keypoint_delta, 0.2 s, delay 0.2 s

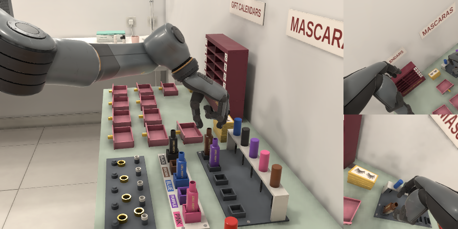R 93 352 774, 0 100 -1, 99 0 -16, 18, tips 17 23 124, 26 70 125, 6 44 75, -13 40 66. L -25 56 1044, 0 100 0, -99 0 -12, 96, tips 17 13 122, 29 -106 123, 6 -107 125, -18 -107 121. Base. Camera 448, 0 39 92, 100 0 0

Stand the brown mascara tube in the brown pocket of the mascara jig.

R500509500505501500496501501t500500500i500499500m500500499r500500500 L500500500500500500500499500 B500500500
